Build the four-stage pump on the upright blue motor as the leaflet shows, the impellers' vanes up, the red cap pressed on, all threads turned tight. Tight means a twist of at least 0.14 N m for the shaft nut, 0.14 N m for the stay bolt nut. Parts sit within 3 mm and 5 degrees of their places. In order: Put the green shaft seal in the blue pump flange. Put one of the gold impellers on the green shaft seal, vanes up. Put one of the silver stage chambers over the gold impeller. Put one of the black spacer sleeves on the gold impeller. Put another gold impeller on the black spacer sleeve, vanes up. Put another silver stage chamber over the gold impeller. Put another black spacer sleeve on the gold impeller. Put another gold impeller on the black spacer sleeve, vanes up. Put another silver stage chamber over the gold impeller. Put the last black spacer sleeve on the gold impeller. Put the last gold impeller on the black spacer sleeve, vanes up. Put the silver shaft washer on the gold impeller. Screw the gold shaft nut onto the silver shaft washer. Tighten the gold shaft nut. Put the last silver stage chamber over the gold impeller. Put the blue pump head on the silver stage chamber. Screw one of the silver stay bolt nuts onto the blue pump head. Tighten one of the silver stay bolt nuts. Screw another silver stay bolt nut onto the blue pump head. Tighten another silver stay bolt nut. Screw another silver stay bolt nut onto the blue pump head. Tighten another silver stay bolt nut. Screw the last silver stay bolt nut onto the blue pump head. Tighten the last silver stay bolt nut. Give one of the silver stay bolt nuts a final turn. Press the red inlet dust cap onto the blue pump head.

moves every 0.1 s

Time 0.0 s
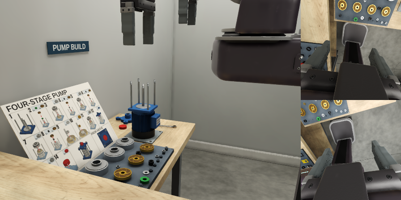C514 R534488470501600500542500591094e588393445 L494502406499600500542500591094e532397373

hold
R501499499 L501500499 B501497500
B502489500
R501500501 L501499501 B504478500
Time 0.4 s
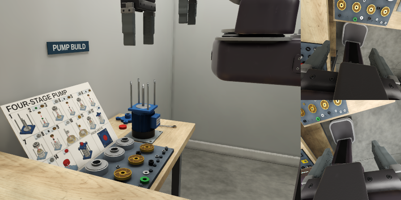C514 R535487471501600500542499591094e588393447 L495503408499600501542500591094e533397375

B506468500
B509458500
B510449501
L500500502 B511443501
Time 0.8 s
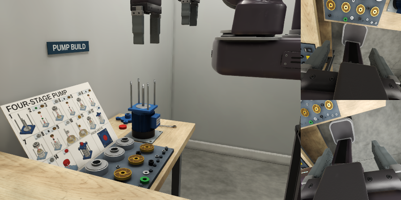C514 R540488491501600500542500591094e593393464 L500502428499600500542500591094e537397392

B512438501
B513435500
B513434500
B513435500
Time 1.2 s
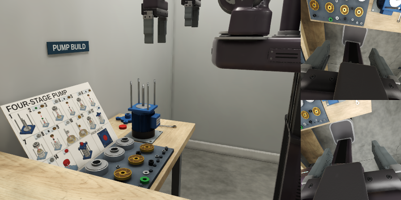C514 R547488519501600500542500591094e599393491 L507503455499600500542500591094e544397419

B513437501
R500499499 B512442501
B510449500
B508457500
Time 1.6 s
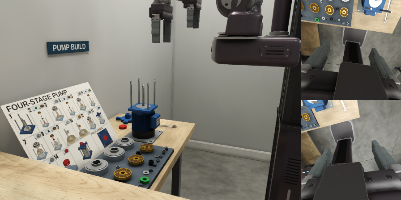C514 R552488544501600499542500591094e605393516 L512503480499600500542500591094e550397444

B507465500
B505475501
B503486500
hold
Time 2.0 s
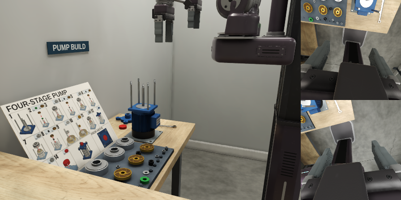C514 R555488553501600500542500591094e608393528 L515502489499600500542500591094e553397456

hold
hold
hold
hold
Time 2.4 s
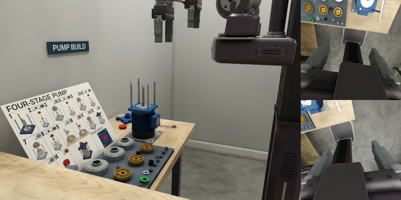C514 R554488551501600500542500591094e608393527 L514503488499600500542500591094e552397456

hold
hold
hold
hold
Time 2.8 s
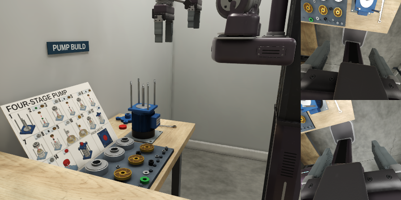C514 R554488552501600500542500591094e608393528 L515503488499600500542500591094e552397456

R500501499 L500501499
R501507500e500507500 L501507500e500507500
R501515500e501516500 L501515500e501516500
R500522500e500522500 L500522500e500522500
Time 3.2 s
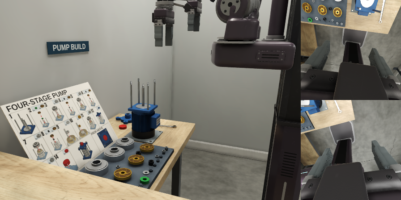C514 R554493552501600500542500591094e608396528 L515507488499600500542500591094e552400456

R500525499e498522501 L500525499e498523502
R500524499e498521501 L500524499e498522502
R500521499e500521500 L500521500e500521500
R501520500e500522500 L501520500e501521500
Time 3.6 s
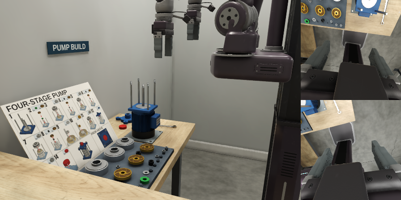C514 R554503552501600500542500591094e607405528 L514518488499600500542500591094e551410457

R501519500e501521500 L501519499e501521499
R501515500e503520499 L501515499e503519497
R501508499e503514498 L500508500e503513497
hold
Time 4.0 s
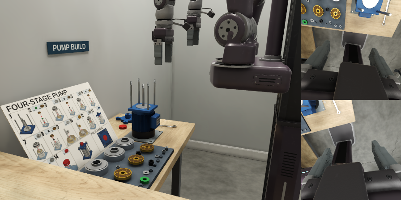C514 R554508552501600500542500591094e608414527 L514523488499600500542500591094e553418456

L501499499
hold
hold
R504500507 L499505494500497500460
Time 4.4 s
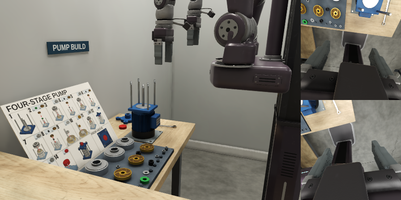C514 R555508552501600500542500591094e608413527 L514523488499600500541500591088e553418456

R509500515500499500500 L497512487500494500460
R516499527500498500500 L495520478500489500465
R522499537501497501500e499498502 L493527471500485500500
R524500540e497498504 L492530467500483500500
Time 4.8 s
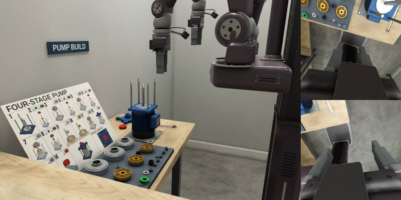C514 R562508565500600499539501592094e608413528 L512533478500600501524499597038e548419456

R522500536501498500500e494499506 L492531465499483501500
R516500526501498499500e495500505 L491532465499483501500
R510499516e497500503 L491532465500483501500
R505499507e499500501 L492531465500483501500
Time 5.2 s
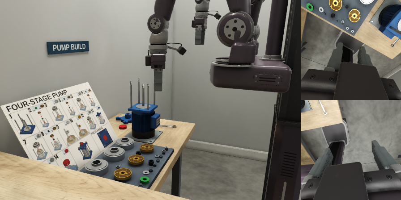C514 R567509574500600499538501593094e606413530 L509545465500600501502499600038e536425454

R502499502e500500500 L492531465499483500500
R501500500501499500500e500500499 L492532464499482500500
R500500500e500500499 L491532465499482501500
Re499499500 L492531465499483501500
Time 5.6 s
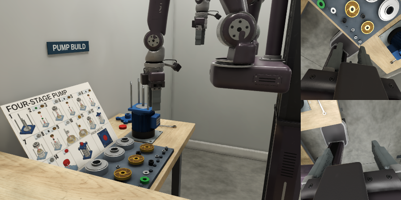C514 R568508575500600500537500593094e606413530 L505561448500600500474500596038e523435448

L492531465499483501500
Re500500500 L491531465499483501500e480529474
Re499501500 L491531466500483501500e488531473
Re500500500 L491531466500483500500e493532472
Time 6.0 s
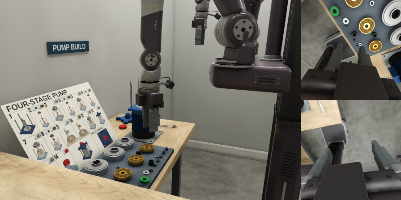C514 R567509575500600500537500593094e606413530 L502573436500600500453500588038e514447437

Re500499500 L492531465500482500500e494532472
R501499500 L492531465499482501500
L492531466499483501500
L493531471499484501500
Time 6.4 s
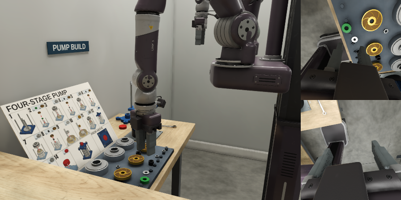C514 R568508575500600500537500593094e606413530 L498587421500600500432500573038e510461425

L494530477499486501500
L497524487500489501500
L499516495500493500500
L500507499
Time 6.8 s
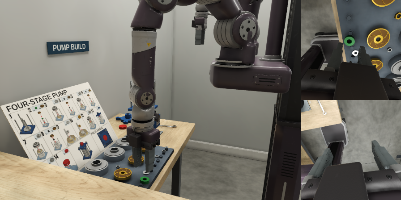C514 R567508575500600500537500593094e606413530 L496598414501600501421500561038e507472419

hold
hold
hold
hold
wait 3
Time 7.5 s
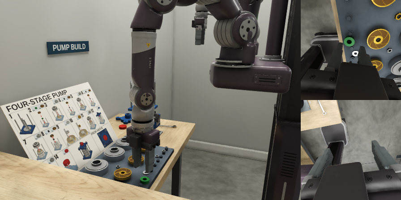C514 R567508575500600500537500593094e606413530 L496598414500600500421500561038e507472419

Re500500500 L502504500e503505501
L502511499e502512499
Re501502499 L502518498e502519499
Re500500500 L503522498e503523499
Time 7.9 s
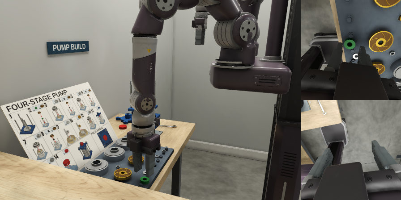C514 R568508575500600500537500593094e606414530 L497601414500600500421500561038e508477418

Re499498501 L502518499e503519500
L502512500e501512500
R502499501 L501505500499500501500e500505500
R502499501 Le500501500
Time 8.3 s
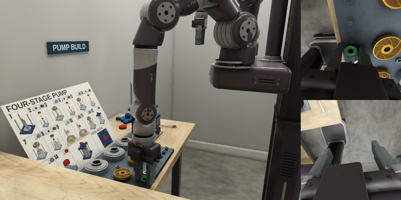C514 R567508575500600500537500593094e606413530 L497609414501600500421500561038e508483418

hold
hold
L500499500500500500487
hold
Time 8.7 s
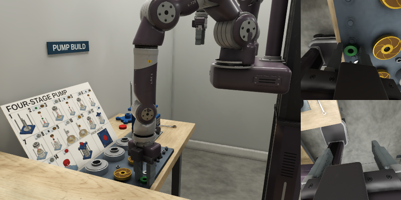C514 R568508575500600500537500593094e606413530 L497608414500600500421500561035e508483418

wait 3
L501499500500500500495
hold
hold
L500491501
L500481502
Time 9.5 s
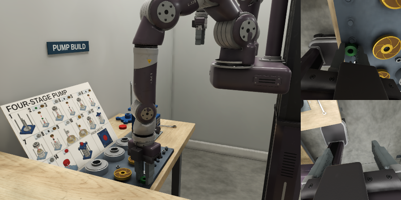C514 R568508575500600500537500593094e606413530 L497607414500600500421500561029e509481419

L501469509500504500500
L501461518500508500500
L500461529500512500500
L500465537501515499500
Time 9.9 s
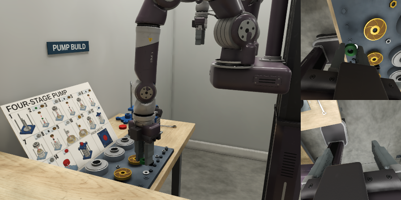C514 R568508575500600500537500593094e606413530 L497592421499600499427500569029e511467426

L499467541501517499500
L499467542501518500500
L499467542501518500500
L500468542501518499500
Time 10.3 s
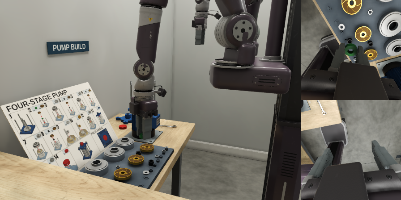C514 R568508575500600500537500593094e606413530 L496578438499600500447500585029e515454440

L500468542501518499500
L499467542501518499500
L499467542501517500500
L500468542501517500500
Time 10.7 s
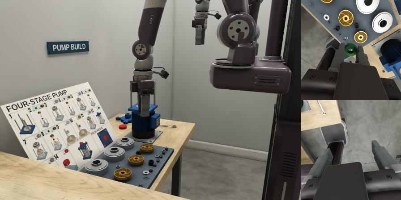C514 R568508575500600500537500593094e606413530 L495565456499600500471500596029e523444451

L499468542501518499500
L499467542501518499500
L499467542501518499500
L499468543501518500500
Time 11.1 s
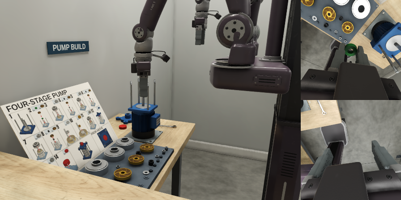C514 R568508575500600500537500593094e606413530 L495552472499600500493500600029e531436458

L499473545501518500500
L499479548501517499500
L499487551501517499500
L499494552501517500500
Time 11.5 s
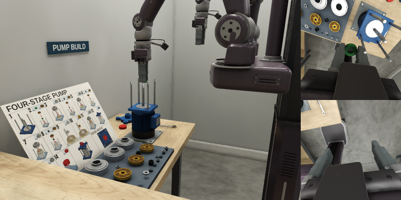C514 R568508575500600500537500593094e606413530 L494542494500600500522500598029e534435467

L499499549501514500500
L499500542501510500500
L500500530501506500500
L500500519
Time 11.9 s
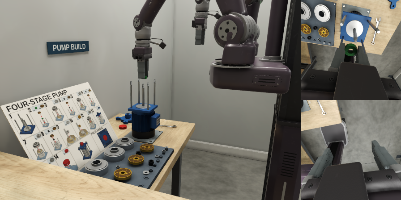C514 R568508576500600500537500593094e606413530 L493542512500600500537500593029e532439476

hold
L501499502
hold
hold
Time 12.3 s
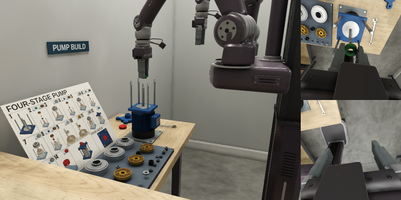C514 R568508575500600500537500593094e606413530 L493541514500600500537500593029e532440477

hold
hold
L500500498
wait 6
L500507499
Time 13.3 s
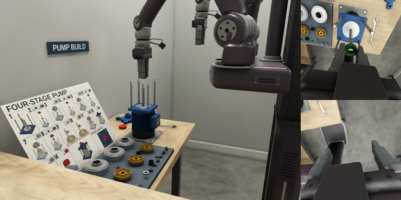C514 R568508575500600500537500593094e606413530 L493542514500600500537500593029e532440477

L499515499
L499520499
L499521500
L500520499
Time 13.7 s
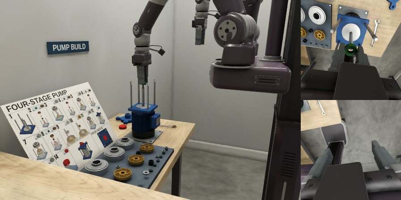C514 R568508575500600500537500593094e606413530 L492549514500600500537500593029e529445480

L501518499
L501515499
L501512499
L501511498
